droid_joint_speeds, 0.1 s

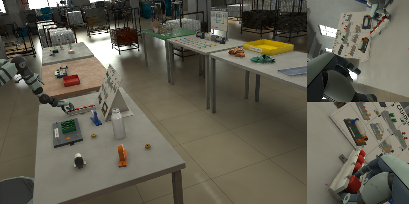R joints 120 -6 10 107 35 36 35, 574 -212 28, 29 -10 -95, 89 -32 31, 22, tips 13 15 104, 13 63 105, 5 37 62, -8 34 55. L joints 126 60 50 121 19 7 -100, 524 157 173, 47 -5 -88, -43 86 -28, 30, tips 13 -10 105, 13 -68 105, 5 -36 62, -8 -34 55. Torso joints 666. Base. Camera -47 -1965 794, 57 72 -40, 75 -65 -10

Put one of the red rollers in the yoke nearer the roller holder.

[0.00, 0.00, 0.00, 0.00, 0.00, 0.00, 0.00, 0.73, -0.001, 0.021, 0.001, 0.000, 0.000, 0.000, 0.000, 0.000, 0.000, 0.000, 0.000, 0.000, 0.00, 0.00, 0.00, 0.00, 0.00, 0.00, 0.00, 0.62, 0.000, 0.000, 0.000, 0.000, 0.000, 0.000, 0.000, 0.000, 0.000, 0.000, 0.000, 0.000, 0.000, 0.000, 0.000, 0.00]
